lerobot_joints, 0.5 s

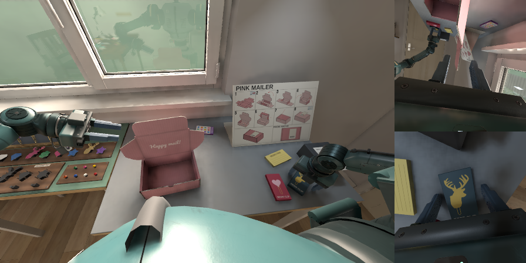R joints 88 103 -127 117 55 -56 92, 251 -507 17, 9 -19 -98, -90 -44 1, 80. L joints 65 57 -69 91 139 -62 100, 483 153 240, -1 -91 -41, 100 -3 4, 40. Torso joints 410. Base. Head -15 45. Camera 108 -21 560, 68 -18 -71, -26 -97 0
{"right_j1.pos": 88.4, "right_j2.pos": 102.7, "right_j3.pos": -127.3, "right_j4.pos": 117.1, "right_j5.pos": 55.5, "right_j6.pos": -55.9, "right_j7.pos": 92.4, "right_grip.pos": 73, "left_j1.pos": 64.8, "left_j2.pos": 57.4, "left_j3.pos": -69.1, "left_j4.pos": 90.7, "left_j5.pos": 139.5, "left_j6.pos": -62.4, "left_j7.pos": 100.5, "left_grip.pos": 36, "t1.pos": 409.7, "forward.pos": 0.0, "left.pos": 0.0, "turn_left.pos": 0.0, "pan.pos": -14.9, "tilt.pos": 44.9}

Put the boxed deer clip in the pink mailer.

{"right_j1.pos": 88.4, "right_j2.pos": 102.7, "right_j3.pos": -127.2, "right_j4.pos": 117.1, "right_j5.pos": 55.5, "right_j6.pos": -56.0, "right_j7.pos": 92.4, "right_grip.pos": 50, "left_j1.pos": 64.8, "left_j2.pos": 57.4, "left_j3.pos": -69.1, "left_j4.pos": 90.7, "left_j5.pos": 139.5, "left_j6.pos": -62.4, "left_j7.pos": 100.4, "left_grip.pos": 36, "t1.pos": 409.7, "forward.pos": 0.1, "left.pos": 0.0, "turn_left.pos": 0.0, "pan.pos": -14.9, "tilt.pos": 44.8}
